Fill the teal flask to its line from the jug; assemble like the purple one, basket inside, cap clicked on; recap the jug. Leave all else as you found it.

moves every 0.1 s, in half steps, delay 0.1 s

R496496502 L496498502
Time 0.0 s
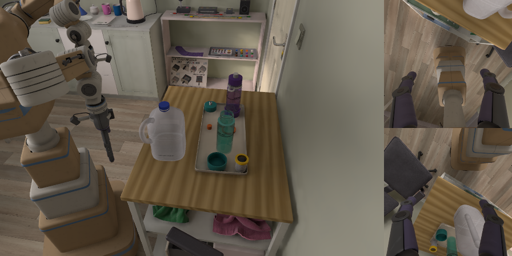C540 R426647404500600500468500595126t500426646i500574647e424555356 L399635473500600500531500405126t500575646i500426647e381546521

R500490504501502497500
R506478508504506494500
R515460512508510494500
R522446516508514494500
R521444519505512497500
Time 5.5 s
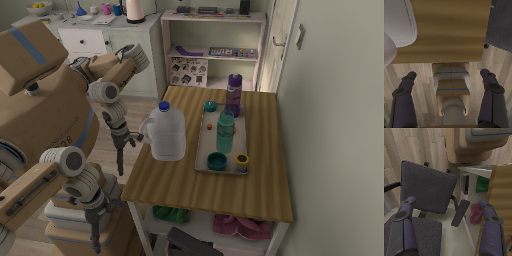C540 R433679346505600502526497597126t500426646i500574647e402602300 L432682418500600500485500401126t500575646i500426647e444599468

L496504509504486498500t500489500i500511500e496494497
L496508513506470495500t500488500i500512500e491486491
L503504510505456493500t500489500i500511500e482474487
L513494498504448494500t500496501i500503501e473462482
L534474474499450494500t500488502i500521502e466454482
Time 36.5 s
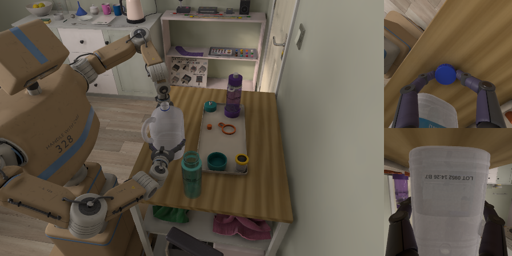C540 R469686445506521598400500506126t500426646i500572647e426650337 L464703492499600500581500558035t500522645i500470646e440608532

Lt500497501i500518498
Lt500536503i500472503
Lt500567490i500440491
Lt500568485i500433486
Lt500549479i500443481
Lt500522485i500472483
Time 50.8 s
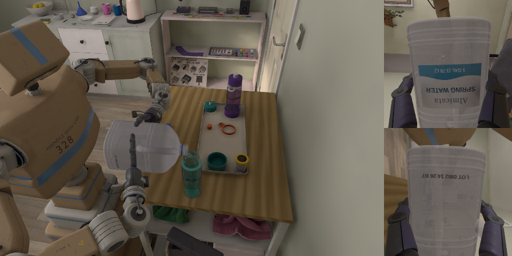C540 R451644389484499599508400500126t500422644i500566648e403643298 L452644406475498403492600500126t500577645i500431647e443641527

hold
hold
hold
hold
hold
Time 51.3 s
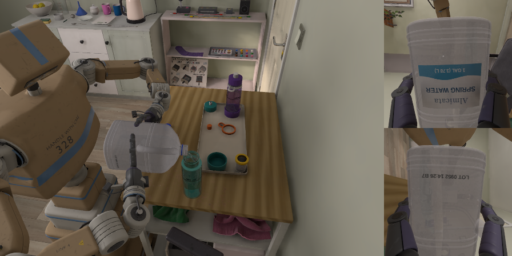C540 R451644389484499599508400500126t500422644i500566648e403643298 L452644406475498403492600500126t500577645i500431647e443641527

hold
hold
hold
hold
hold
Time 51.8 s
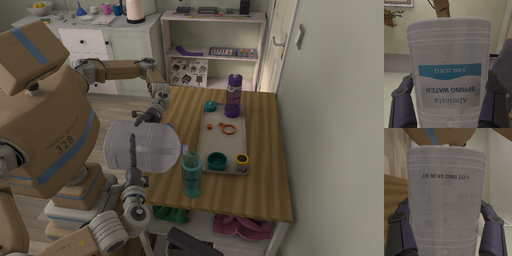C540 R451644389484499599508400500126t500423644i500566648e403643298 L452644406475498403492600500126t500577645i500431647e443641527

hold
hold
hold
hold
hold
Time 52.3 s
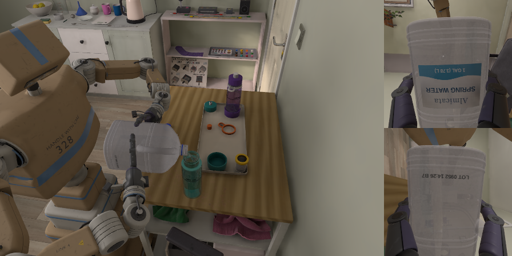C540 R451644389484499599508400500126t500423644i500566648e403643298 L452644406475498403492600500126t500577645i500431647e443641527

hold
hold
hold
hold
hold
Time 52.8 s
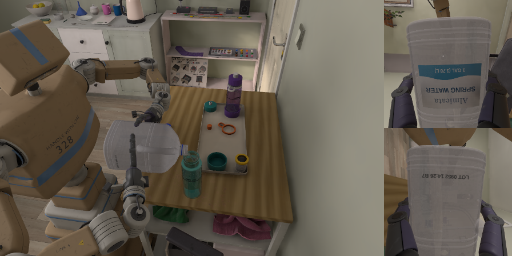C540 R451644389484499599508400500126t500423644i500566648e403643298 L452644406475498403492600500126t500577645i500431647e443641527

hold
R496506500497500490500 L496506502502500490500
R494518501498500483500 L495518503500500482500
R494528501497500477500 L495528503502500477500
R494532501497500472500 L495532503501500472500
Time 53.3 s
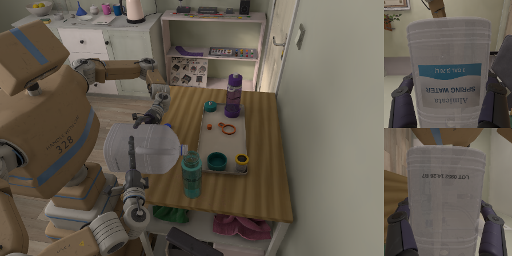C540 R451647389484500599500400500126t500422644i500566648e403643298 L451648407475499403500600499126t500577645i500432647e443642527

R494528501497500468500 L495528503500500469500
R494522501495500469500 L495522503500500469500
R496512500496500471500 L496512502501500470500e505486497
R496508500496500475500 L498508501501500475500e505486497
R496502502497500486500 L498502501502500486500e502494499
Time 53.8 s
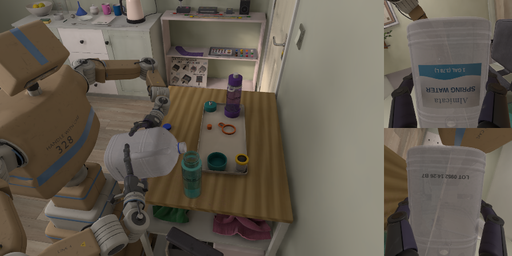C540 R450654389485506599473404501126t500423644i500566648e402642298 L451655407475505403526596498126t500577645i500431647e443642527

hold
hold
hold
hold
hold
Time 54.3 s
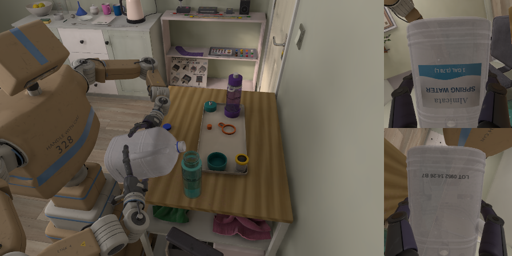C540 R450655389485506599469405501126t500423644i500566648e402641297 L451656407475506403530595498126t500577645i500431647e443641527

hold
hold
hold
hold
hold
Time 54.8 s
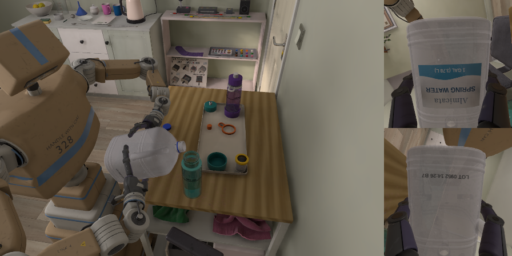C540 R450655389485506599470405502126t500422644i500566648e402641297 L451656407475506403530595498126t500577645i500431647e443641527

hold
hold
hold
hold
hold
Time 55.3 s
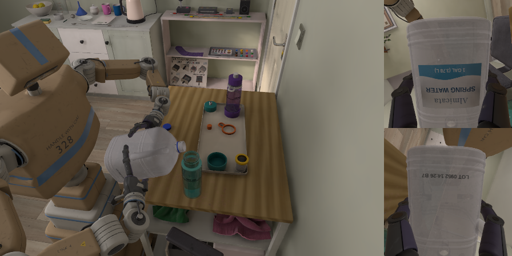C540 R450655389485506599470405502126t500422644i500566648e402641297 L451656407475506403530595498126t500577645i500431647e443641527

hold
hold
hold
hold
hold
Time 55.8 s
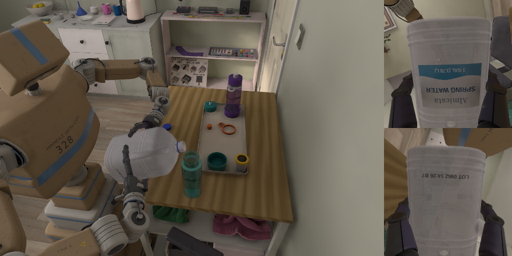C540 R450655389485506599470405502126t500422644i500566648e402641297 L451656407475506403530595498126t500577645i500431647e443641527

hold
hold
hold
hold
hold
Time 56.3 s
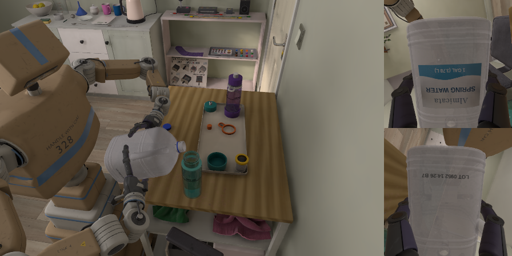C540 R450655389485506599470405502126t500422644i500566648e402641297 L451656407475506403530595498126t500577645i500431647e443641527

hold
hold
hold
hold
hold
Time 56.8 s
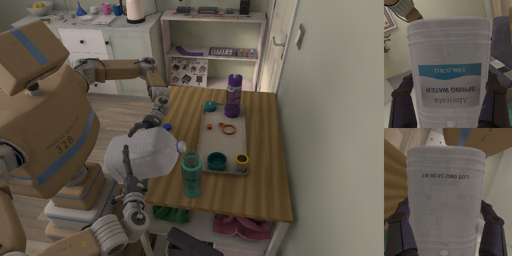C540 R450655389485506599470405502126t500422644i500566648e402641297 L451656407475506403530595498126t500577645i500431647e443641527

hold
hold
hold
hold
hold
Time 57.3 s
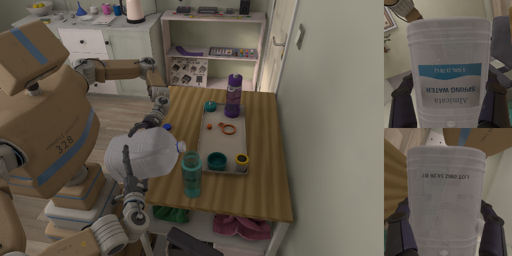C540 R450655389485506599470405502126t500422644i500566648e402641297 L451656407475506403530595498126t500577645i500431647e443641527

hold
hold
hold
hold
hold
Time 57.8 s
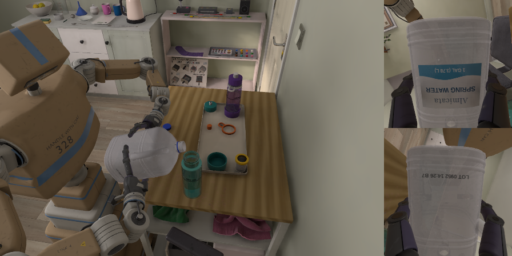C540 R450655389485506599470405502126t500422644i500566648e402641297 L451656407475506403530595498126t500577645i500431647e443641527

hold
hold
hold
hold
R496490509498500496500 L495490512501496497500
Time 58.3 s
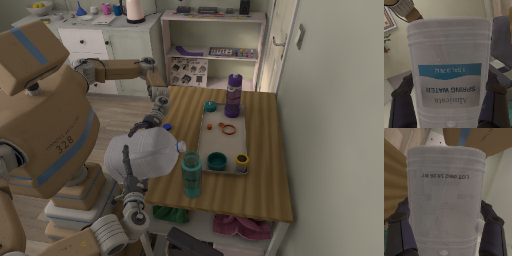C540 R450655389485506599470405502126t500422644i500566648e402641297 L451656407475506403530595498126t500577645i500431647e443641527

R496486522498498496500 L492486524500494496500
R499484541497496495500 L495484543501496493500
R504484556497498490500e534492527 L503484559502498490500e480476544
R514486571497500486500e541492535 L512486572503498487500e471472549
R520488578498500483500e545496544 L518490579501500484500e467476549
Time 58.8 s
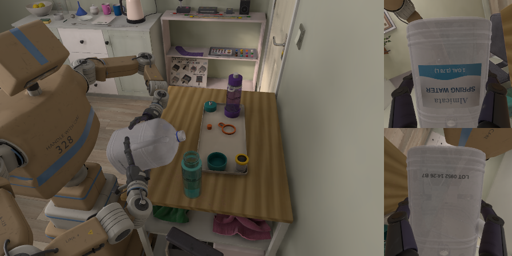C540 R451653399483508598464407501126t500423644i500566648e406641301 L451653417478507403536593499126t500577645i500431647e439639535

R523496580498502479500e545498549 L526496581500500478500e467478542
R527504578497504472500e544496551 L532504580501502470500
R530512572497506463500e539494550 L534512575501502463500
R531516569497506454500e537494551 L534516570499502455500
R528520564496504448500e529496548 L531520565499502449500
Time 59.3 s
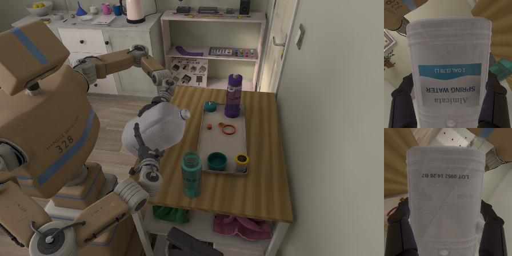C540 R458655420487513598441419502126t500423644i500566648e418640314 L459656437479511403559581497126t500576645i500431647e430633546

R528522562497504441500e529492548 L530520563499502442500
R523524558497504437500e524492542 L526522559499500437500
R521526554497504432500e521496541 L522524556499500433500
R518534549497502437500e517504541 L517532550499498437500
R516542544497502441500 L515542546498498443500
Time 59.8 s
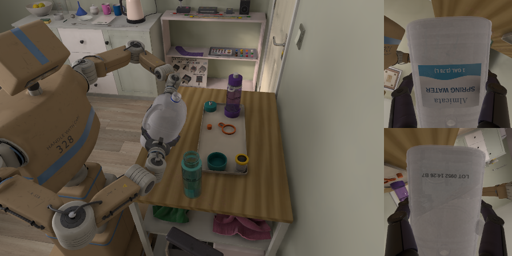C540 R466663437497519598407463505126t500423644i500567648e425640326 L467663454487519403593537495126t500576645i500431647e425630551

R511554535497502450500 L510554537498498452500
R508562525498502461500 L507562528500498462500
R505556513499502476500 L502556517501498475500
R501544506500502487500 L499542507501498488500
R498532501499502494500 L497532504500498496500
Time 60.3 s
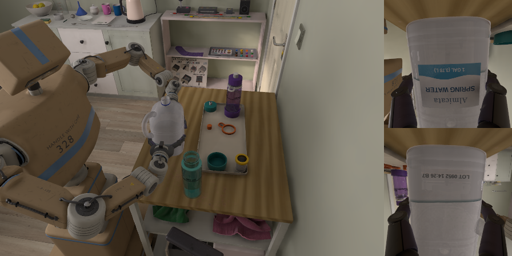C540 R469679445504521598400498505126t500424645i500567647e427646335 L470679462495521402600502495126t500576645i500431647e422634552

R497524499 L496524502501500497500
R499516498501502497500 L497516499
R498514496 L497512499
hold
R496500497 L497498499
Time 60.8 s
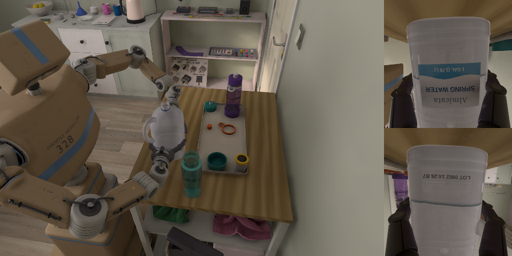C540 R469685445505520598400500505126t500424645i500568647e426650337 L471686463495521402600500495126t500576645i500431647e424637551

hold
hold
R496502497t500527506i500464503 L496500500i500547502
R497502495t500509503i500488503 L496500502t500479505i500530504
Rt500499500i500501500 Lt500501498i500499498
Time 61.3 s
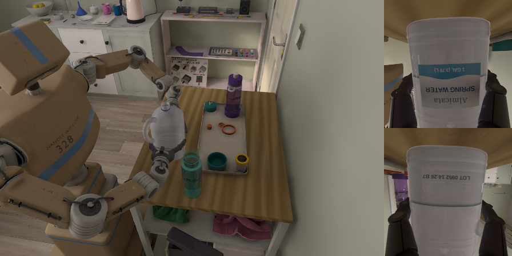C540 R469685445505520598400500505126t500424645i500568647e426650337 L471686463495521402600500495126t500576645i500431647e424637551

Rt500497499i500503500 Lt500516490i500480489
Rt500496499i500504500 Lt500518488i500477487
Rt500487491i500518491 Lt500517489i500477487
Rt500480485i500522487 Lt500505496i500489494
R496496497t500487490i500517489 L498496501i500497498
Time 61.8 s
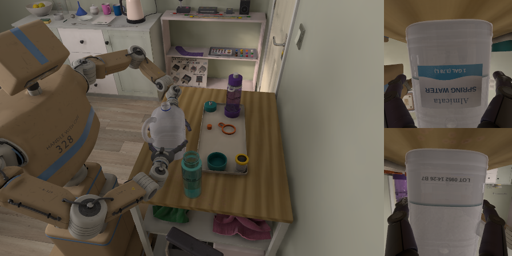C540 R469686445506521598400500506126t500414640i500579644e426650337 L470686463495521402600501495126t500595633i500408635e424637551

R496494488t500497497 L497494513t500497502
R495492478 L499490532i500502501
R493486461498500501500t500503502 L500482556502498499500
R489480447496500500500 L499474577
R485476440494500501500 L492456581504496500500
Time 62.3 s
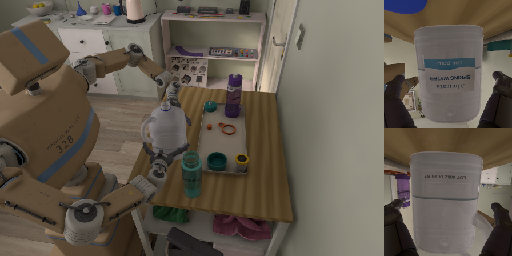C540 R468684439506522597400500506126t500407634i500592635e425649333 L471684473496522402600500496126t500593634i500408635e421636553

R482472439492500502500t500507505i500493505 L488438569506492499500t500493505i500506505
R479466441490500503500t500513509i500487509e487454448 L483422540511488499500t500487509i500512509
R476462445487500502500t500513509 L477410507513486498500
R475458443486502503500t500512508i500488508 L473404473513484498500t500488507i500513508
R472454440484502504500t500510505i500488505 L471400448513484498500t500490504i500513505
